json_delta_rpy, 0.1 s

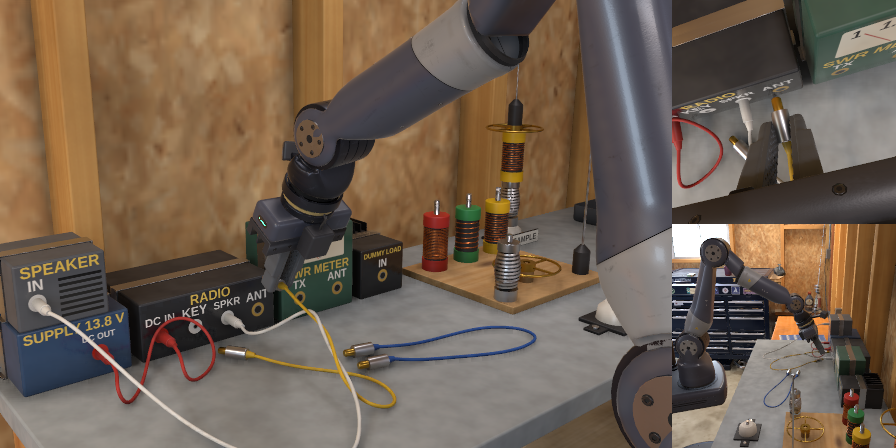R 555 -143 947, 46 -17 -87, -35 -94 -1, 14. Camera 42 581 1256, 49 -83 -26, -86 -51 0

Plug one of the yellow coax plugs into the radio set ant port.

{"arm": {"position": {"x": 0.8, "y": -0.3, "z": -9.9}, "grip": 0.00}}
